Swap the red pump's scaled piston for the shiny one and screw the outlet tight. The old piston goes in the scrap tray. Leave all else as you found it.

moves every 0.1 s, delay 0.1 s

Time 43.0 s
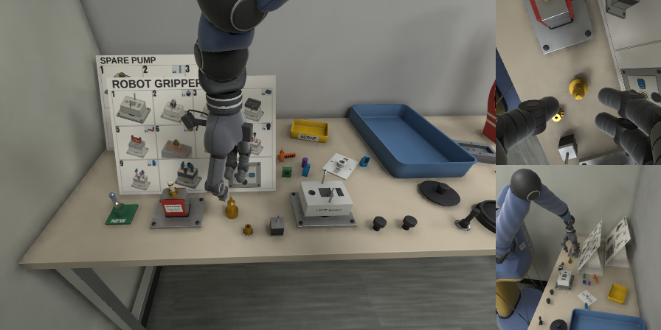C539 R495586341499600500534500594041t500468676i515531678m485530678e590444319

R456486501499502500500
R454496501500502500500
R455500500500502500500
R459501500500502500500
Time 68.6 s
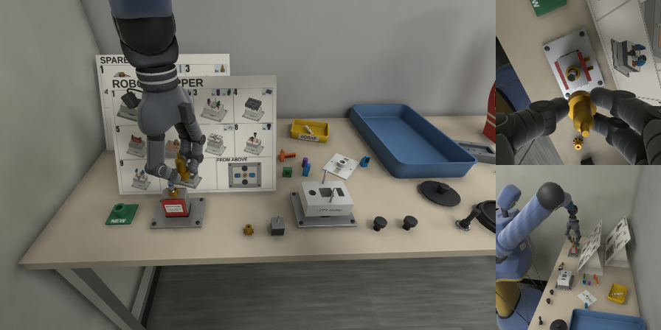C539 R467579340500600500539500592019t500479675i515521677m485520677e572459340

R488506499
hold
hold
hold
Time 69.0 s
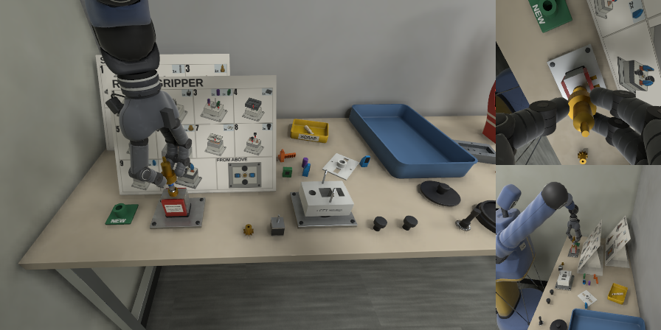C539 R463581340500600500539500592019t500479675i515521677m485520677e569460341

hold
R499502498
R500506497
R500508498
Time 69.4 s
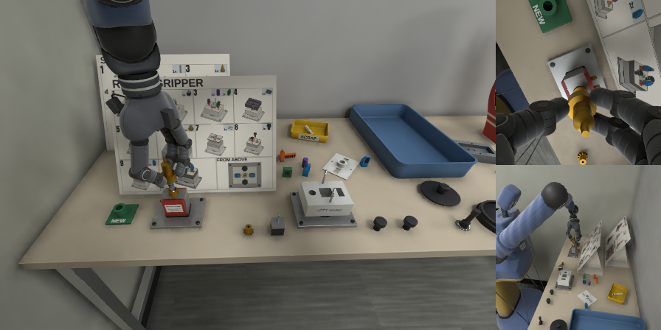C539 R463582340500600500539500592019t500479675i515521677m485520677e569461342

R499509498
R499507498
R499505499
R499503499
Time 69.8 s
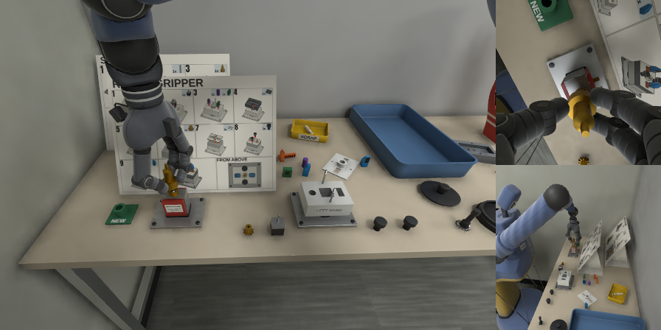C539 R463586340500600500539500592019t500479675i515521677m485520677e568463344

R500502499
hold
R499499499
hold
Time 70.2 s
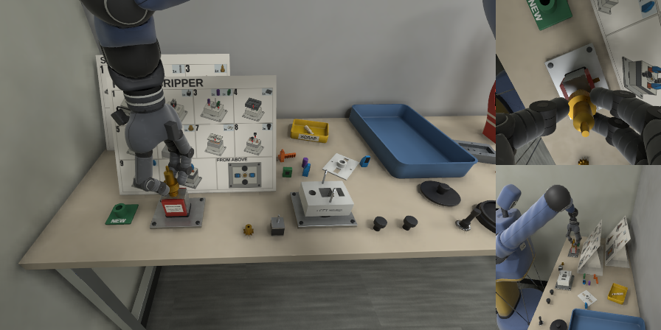C539 R463587340500600500539500592019t500479675i515521677m485520677e568463344

hold
R499502499500497500500
R500504499500494500500
R500504499500491500500
R499502499500488500500
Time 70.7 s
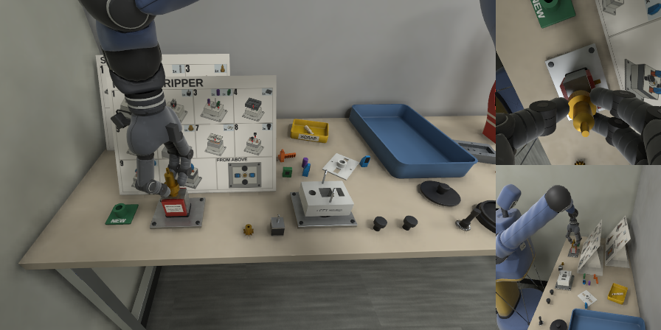C539 R463589340500600499533501594019t500479675i515521677m485520677e567464345

R499501499500485500500
R500501499501482500500
R500501499501481500500e499496496
R499500499500481500500
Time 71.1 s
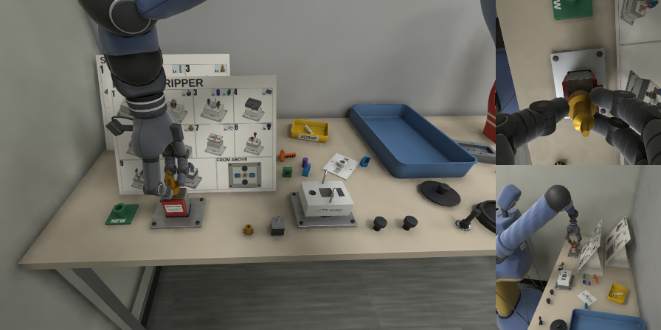C539 R463590340500600500509500600019t500479675i515522677m485520677e567463344

R499500500500481500500
R500500500500483500500t500521491i500480492m500482493
R500499499500490500500
R499499499
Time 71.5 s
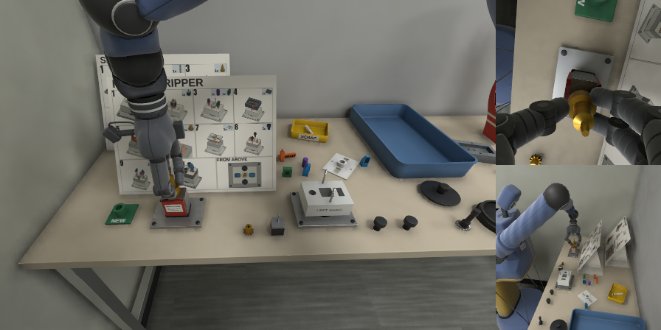C539 R464590340500600499482501598019t500479675i515522677m485520677e566462343

hold
R499499499500500500500
hold
R499499499
R499501499500502500500
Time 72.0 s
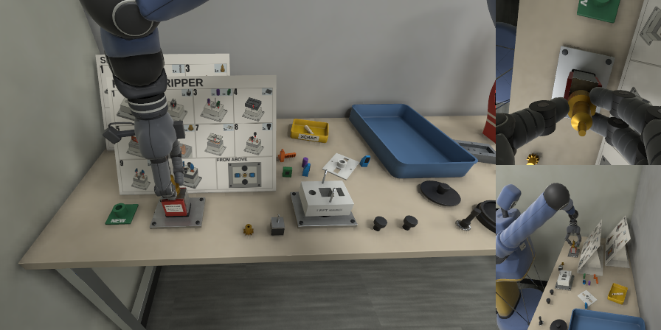C539 R464590340500600499481501598019t500479675i515521677m485520677e566462343

R499501499500507500500
R499500499500513500500
R498500498500522499500e499504504
R498500498500530499500
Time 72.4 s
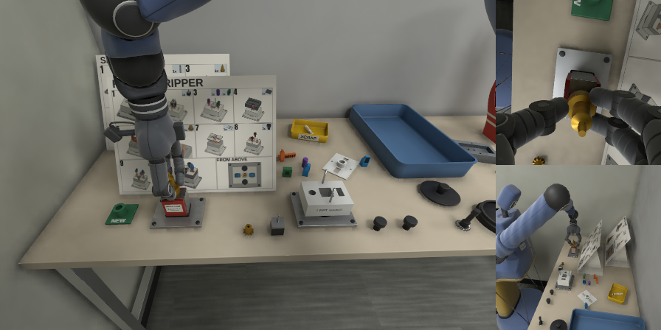C539 R463590340499600500496500600019t500479675i515521677m485520677e566463344

R498500499500538500500
R498501499499545500500e503511510
R498501499499548500500
R498500499500548500500
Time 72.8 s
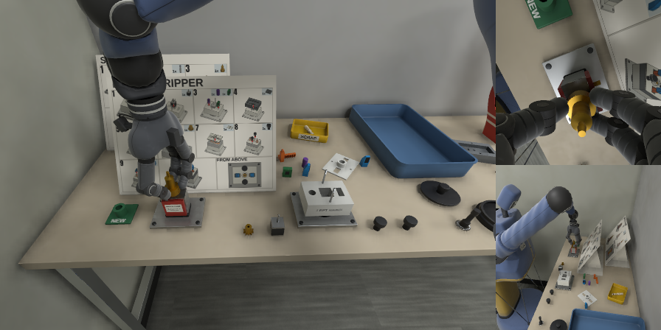C539 R463591340499600500546501589019t500479675i515521677m485520676e567466346

R498500499500548500500e502512509
R498501499500548500500
R499501499500547500500e501511509
R499500499499548500500
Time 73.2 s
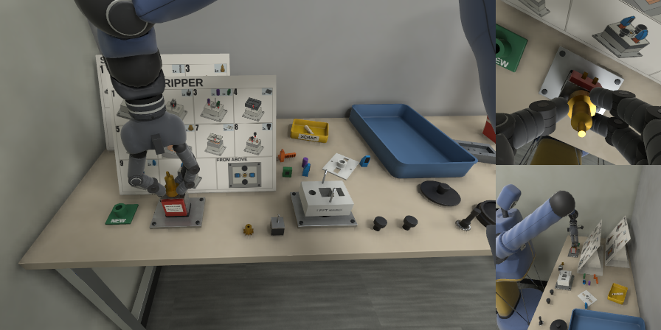C539 R463591340499600500594500535019t500479675i515521677m485519676e567470350

R499501499499548500500e501511508
R499501500500547500500
R499500499500547500500
R500501499500548500500e501512508
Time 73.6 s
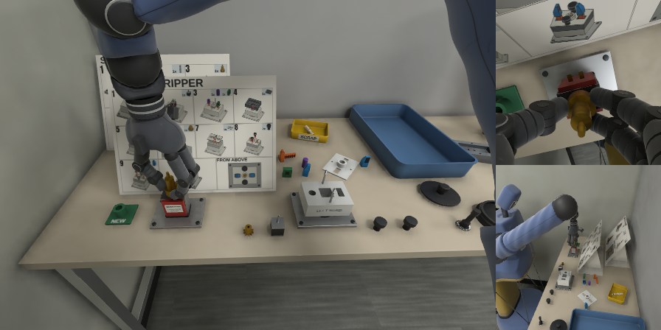C539 R462591341499600500593501463019t500479675i515521677m485519676e567474353

R500501499500548500500i500481493m500484494
R500500499500548500500e500510506
R500501499499548500500
R500501499499548500500
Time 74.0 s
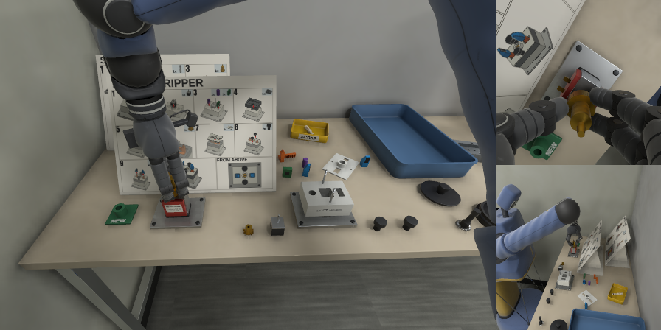C539 R463591341500600501544501410019t500478675i515521676m485519676e568478356

R500500499500547500500e500509506
R500500498500548499500
R500501498500548500500
R500501498500547500500e502510506
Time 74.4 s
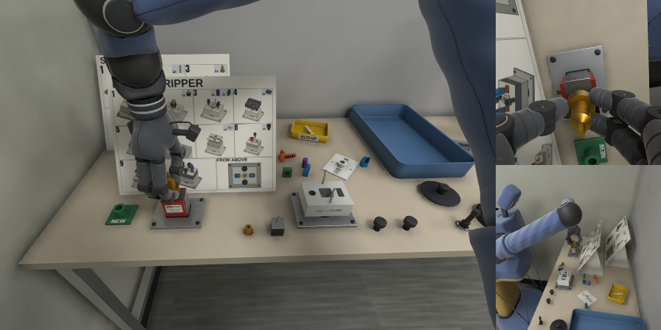C539 R463591341500600500472501404019t500478676i515520676m485519676e568482358

R500500498500546500500e501500500
R500500498499544500500e501490493
R500500497499544500500
R500501497500547500500e501506503
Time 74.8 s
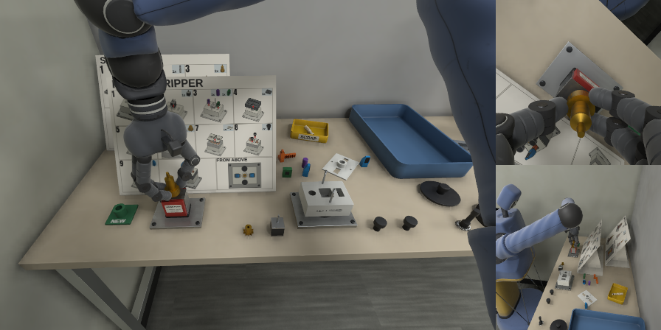C539 R463591341500600500417500445019t500478676i515520676m485519676e568482358

R500501497500548500500
R499500497500547500500
R499500497499547500500e502503502
R499501497499545500500e502489494
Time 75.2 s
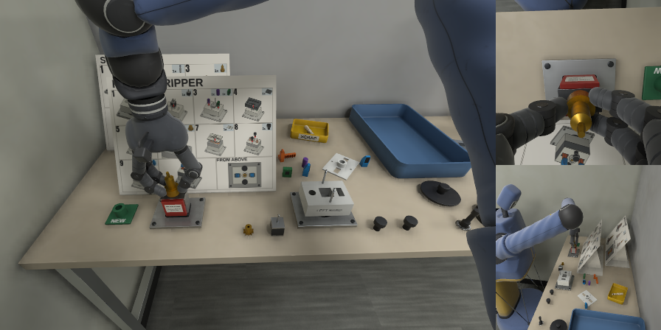C539 R464591341500600500401500514019t500478676i515520676m485519676e568485360

R499500497500543500500
R499500497500528500500e502503501
R499501498500510500500
R499500498500502500500
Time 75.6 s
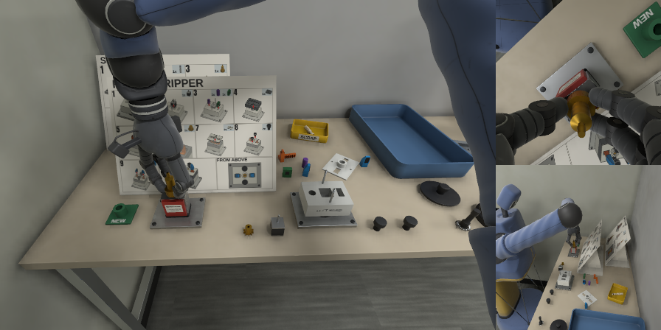C539 R464591340500600500426500567019t500478675i515520677m485519676e569482358

hold
R499501498t500520492i500484495m500487496
Rt500509497i500493498m500495498e501498499
R499501498500498500500t500499500i500501500m500501500e501493496
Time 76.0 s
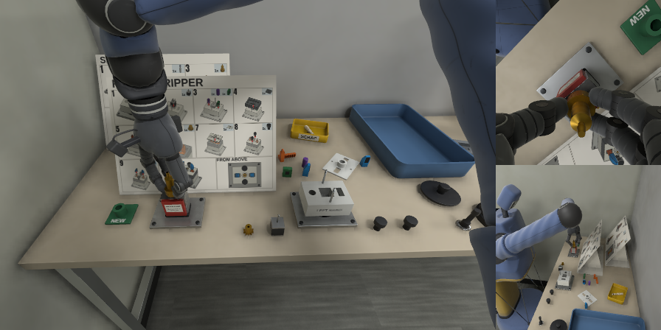C539 R464591340500600500427500569019t500478675i515520677m485519676e569482358

R499501498500496500500t500498500i500502500m500502500e500490494
R499501498500493500500t500497500i500503500m500503500e500489493
R499500498500479500500t500496500i500503500m500504500
R499499498500462500500t500494500i500506500m500507500e499492494
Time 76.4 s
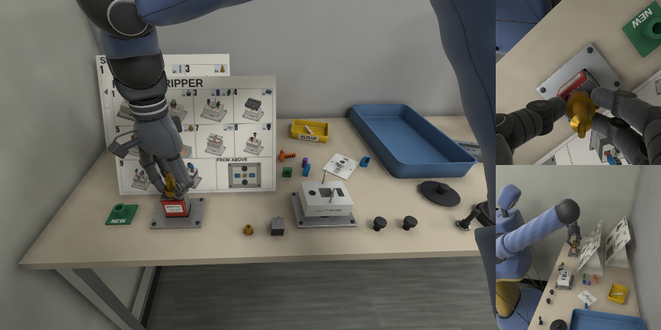C539 R464591340500600500424500565025t500475676i515523677m485522677e568478355

R500499499500454500500i500505501m500508501
R499498499500453500500t500496501i500504501m500505501e499491493
R499499500501454500500i500502501
R499499500501454500500e498490493
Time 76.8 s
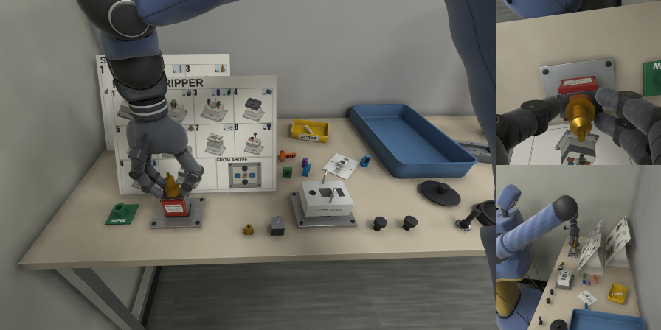C539 R464591340500600499400500506037t500470676i515528678m485530678e568473352

R499499499500454500500i500501500
R499498499500455500500
R499499499501457500500e500500500
R499499499501456500500
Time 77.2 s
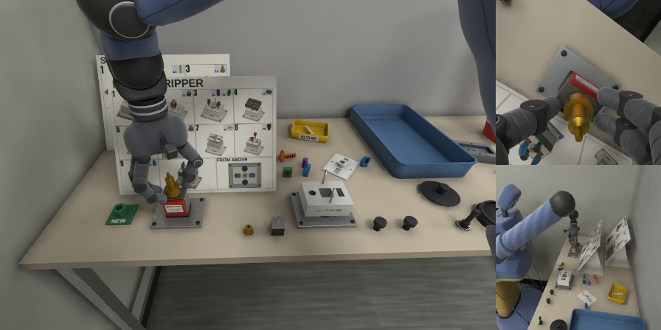C539 R464591340500600500420500440039t500469677i515530678m485530678e567470349

R499499499500454500500
R499498499500454500500e499492493
R499499499501454500500
R499499499501454500500e498491492
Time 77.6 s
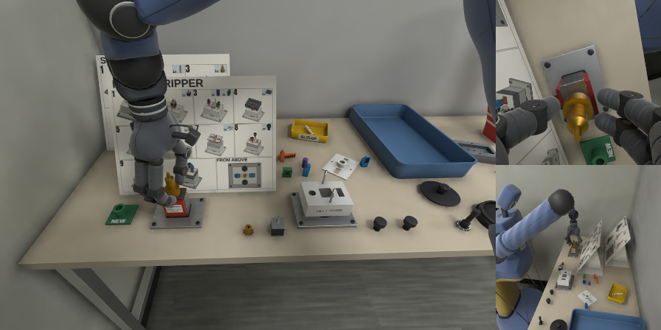C539 R463591340500600500478500402039t500469677i515530678m485530678e567467348

R499498499501454500500
R499498499500454500500e499492492
R499499500500454500500
R499499499500453500500
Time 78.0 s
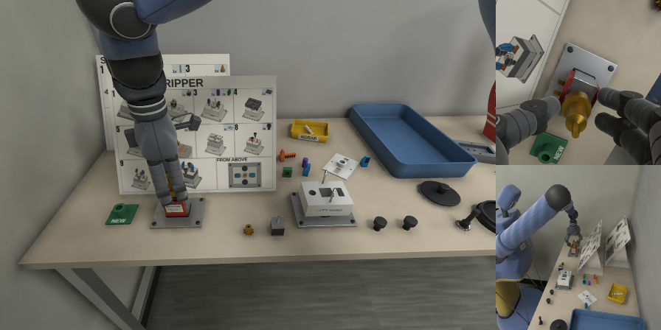C539 R463591340500600500555500417039t500469677i515530678m485530678e566462343

R499499499501453500500e498491492
R499499499501453500500
R499498499500454500500e498490491
R499499499500454500500
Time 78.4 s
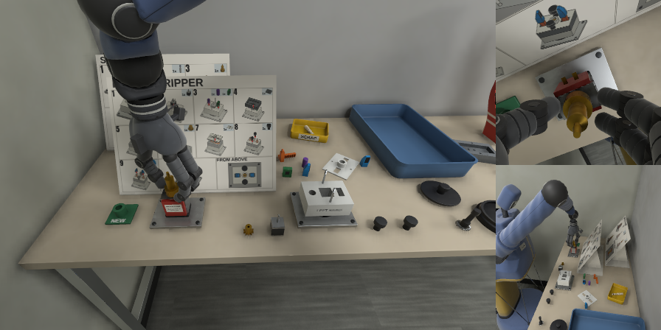C539 R463591340500600501594500466039t500469677i515530678m485530678e565458340

R499498499500454500500
R500499499500453500500e498492491
R499499500500454501500
R499498499501454500500
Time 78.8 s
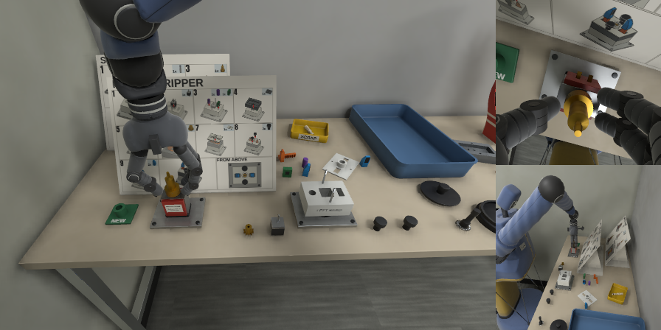C539 R463591340500600500593500536039t500469677i515530678m485530678e563454335

R499499499501453500500e495490490
R499499499500453500500
R499498500500457500500
R499499499500474500500
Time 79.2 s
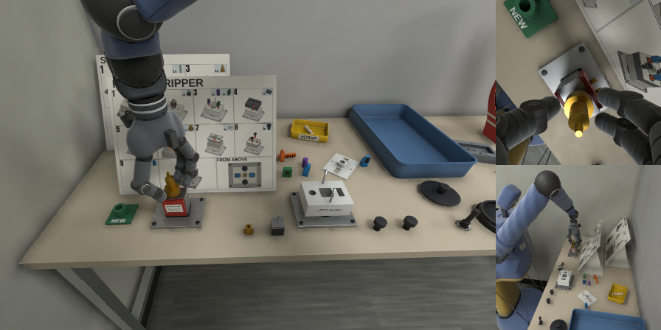C539 R463591341500600500546500589039t500469677i515530678m485530678e561450331

Re499498497
R499499499500499500500
hold
hold
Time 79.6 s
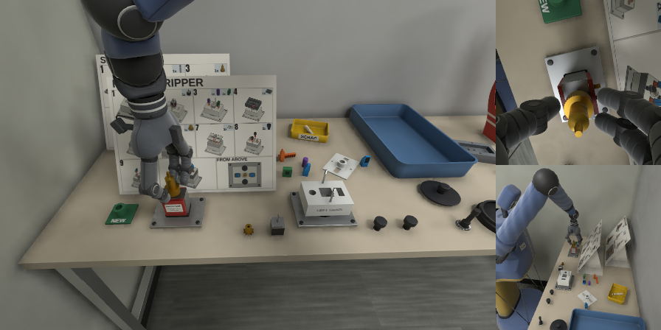C539 R463590341500600499524501597039t500469677i515530678m485530678e560448329

Rt500504500i500496500m500497500
R500499499500501500500t500512500i500488500m500489500
Rt500512500m500489500
R499499499500501500500t500501500i500498500m500497500
R499499500501502500500t500504497i500500499m500501499
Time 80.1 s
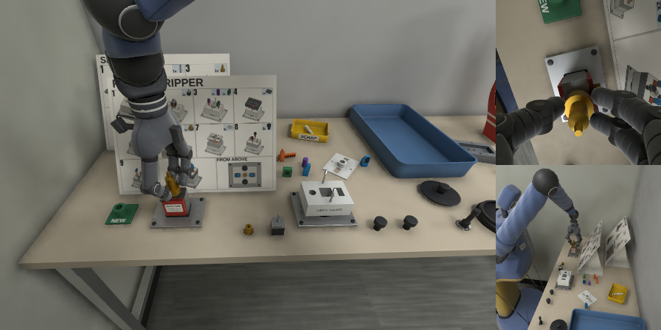C539 R463590341500600499525501597024t500475678i515521678m485522678e561448329

R499500500501502500500t500513494i500494496m500495497
R499499499500505500500t500522490i500486494m500487495
R499499500500512500500t500522491m500487495
R499499500500527500500t500523491i500485495m500486495
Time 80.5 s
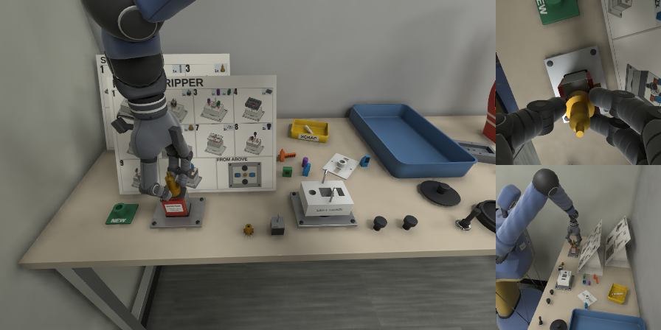C539 R463591340500600499532501595021t500477676i515520676m485520676e561449330

R499498500500541500500e505508510
R500499500500548500500m500487496
R500499500500550500500e505510512
R500498500500549500500
